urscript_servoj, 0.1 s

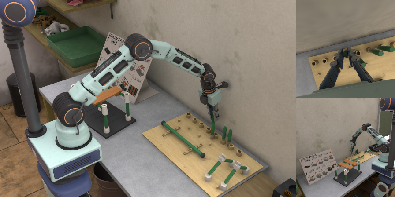R joints 7 52 -9 74 16 39 -24, 701 -132 951, 28 -1 -96, 1 -100 1, 15. Torso joints 425. Base. Camera -367 -1116 2012, 47 68 -56, 82 -57 -1
servoj([0.1180, 0.9050, -0.1649, 1.2978, 0.2867, 0.6840, -0.4124])
rq_move(227)
set_torso([0.425])
set_base([0.000, 0.000, 0.0000])

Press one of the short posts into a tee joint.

servoj([0.0951, 0.8209, -0.1753, 1.3343, 0.2644, 0.7302, -0.3817])
rq_move(255)
